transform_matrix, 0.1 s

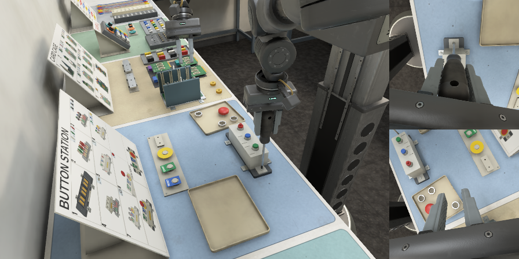R 431 -206 237, 19 52 -83, 94 -34 0, 24. L 362 143 166, 0 0 -100, 94 -35 0, 33. Base. Camera 717 589 617, -27 -73 -62, -91 40 -8
right matrix: 0.285 0.939 0.192 0.431 0.781 -0.344 0.521 -0.206 0.555 0.002 -0.832 0.237; gripper: 0.024
left matrix: 0.346 0.938 -0.001 0.362 0.938 -0.346 0.002 0.143 0.002 -0.001 -1.000 0.166; gripper: 0.033
base: 0.000 0.000 0.000

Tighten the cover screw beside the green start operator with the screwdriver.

right matrix: 0.285 0.939 0.191 0.432 0.781 -0.344 0.521 -0.206 0.555 0.001 -0.832 0.237
left matrix: 0.770 0.638 0.000 0.363 0.638 -0.770 0.003 0.143 0.002 -0.002 -1.000 0.163; gripper: 0.000
